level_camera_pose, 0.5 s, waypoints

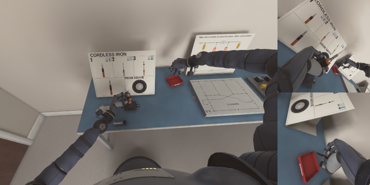R 260 532 588, 8 96 27, -86 -7 51, 0, tips 18 36 106, 19 54 108, 7 45 63, -10 42 56, -22 41 51. L -60 528 369, 92 0 40, 40 0 -92, 17, tips 15 -31 124, 20 -62 125, 4 -63 125, -12 -64 122, -28 -59 109. Base. Head -8 53. Camera 640, 0 80 61, 100 0 0
R565633397508596527414493551000t500500500i500500500m500500500r500500500l500500500 L485632342592500540540500408017t500500500i500500500m500500500r500500500l500500500 B500500500 E500500

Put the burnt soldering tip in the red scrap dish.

R572646403520590539411499546000t500505498i501495497l501499500 L484632342591501541541500409003t503469487i500517494m500509497r501505498l500501500 B500500499
